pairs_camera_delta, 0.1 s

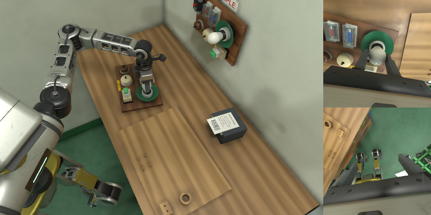R -146 354 489, 1 57 82, -22 80 -55, 110. L -69 -104 1085, 1 57 82, 22 80 -56, 44. Base. Camera 933, -1 -57 -82

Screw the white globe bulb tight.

L: rotation rx=+0.3 ry=+15.1 rz=+21.8 grip=-5 | base forward=+0 left=+0 turn_left=+0.0
